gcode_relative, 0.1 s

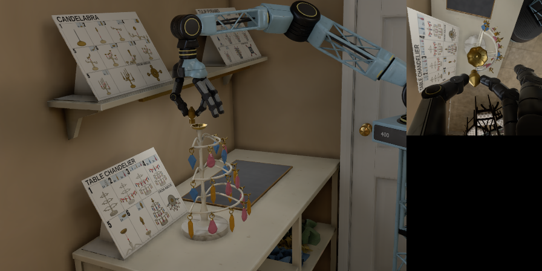R 808 -337 468, 0 1 -100, -64 77 1, 21, tips 0 -23 176, 30 95 177, 0 22 178, -30 97 176. Base. Camera 1506 1060 788, -45 -85 -26, -88 48 -5

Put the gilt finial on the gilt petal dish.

G91 G1 X-6.9 Y-0.2 Z0.4 A0.0 B0.0 C0.0 S6.8
